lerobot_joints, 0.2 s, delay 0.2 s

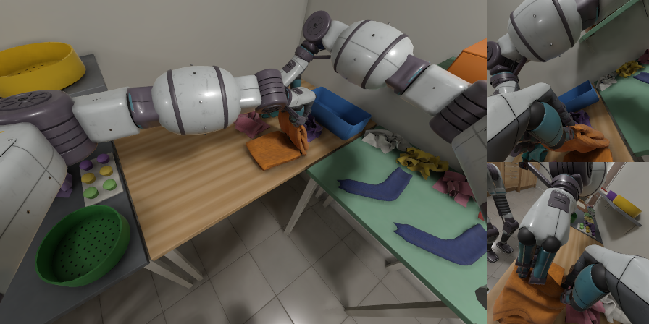R joints 96 51 -66 78 107 -87 -73, 761 -317 188, 1 -8 -100, -14 99 -8, 1, tips 21 41 154, 31 62 155, 5 64 155. L joints 105 10 -92 97 44 -43 45, 666 -341 189, 17 -25 -95, -49 82 -30, 0, tips 20 -45 153, 30 -63 155, 7 -63 155. Torso joints 466. Base. Head -14 51. Camera 197 -19 619, 61 -15 -78, -24 -97 0
{"right_j1.pos": 95.5, "right_j2.pos": 50.5, "right_j3.pos": -65.7, "right_j4.pos": 78.2, "right_j5.pos": 107.4, "right_j6.pos": -87.0, "right_j7.pos": -72.7, "right_grip.pos": 1, "right_thumb_x.pos": 21.5, "right_thumb_y.pos": 41.2, "right_thumb_z.pos": 154.1, "right_index_x.pos": 30.7, "right_index_y.pos": 62.0, "right_index_z.pos": 154.8, "right_middle_x.pos": 5.4, "right_middle_y.pos": 63.8, "right_middle_z.pos": 154.8, "left_j1.pos": 105.0, "left_j2.pos": 10.0, "left_j3.pos": -91.8, "left_j4.pos": 97.2, "left_j5.pos": 44.4, "left_j6.pos": -42.9, "left_j7.pos": 44.7, "left_grip.pos": 0, "left_thumb_x.pos": 20.0, "left_thumb_y.pos": -44.8, "left_thumb_z.pos": 152.9, "left_index_x.pos": 30.3, "left_index_y.pos": -62.6, "left_index_z.pos": 154.9, "left_middle_x.pos": 6.8, "left_middle_y.pos": -63.3, "left_middle_z.pos": 154.7, "t1.pos": 466.0, "forward.pos": 0.0, "left.pos": 0.0, "turn_left.pos": 0.0, "pan.pos": -14.1, "tilt.pos": 51.2}

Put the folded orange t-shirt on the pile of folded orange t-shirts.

{"right_j1.pos": 95.1, "right_j2.pos": 50.1, "right_j3.pos": -65.5, "right_j4.pos": 80.2, "right_j5.pos": 106.9, "right_j6.pos": -86.1, "right_j7.pos": -70.6, "right_grip.pos": 0, "right_thumb_x.pos": 25.5, "right_thumb_y.pos": 81.3, "right_thumb_z.pos": 137.1, "right_index_x.pos": 27.8, "right_index_y.pos": 37.7, "right_index_z.pos": 142.9, "right_middle_x.pos": 6.7, "right_middle_y.pos": 51.6, "right_middle_z.pos": 148.5, "left_j1.pos": 104.7, "left_j2.pos": 12.2, "left_j3.pos": -91.6, "left_j4.pos": 99.6, "left_j5.pos": 44.1, "left_j6.pos": -43.2, "left_j7.pos": 44.7, "left_grip.pos": 0, "left_thumb_x.pos": 25.7, "left_thumb_y.pos": -79.8, "left_thumb_z.pos": 137.8, "left_index_x.pos": 28.1, "left_index_y.pos": -38.2, "left_index_z.pos": 143.1, "left_middle_x.pos": 7.0, "left_middle_y.pos": -51.7, "left_middle_z.pos": 148.6, "t1.pos": 465.9, "forward.pos": -0.1, "left.pos": 0.1, "turn_left.pos": 0.0, "pan.pos": -14.1, "tilt.pos": 51.2}
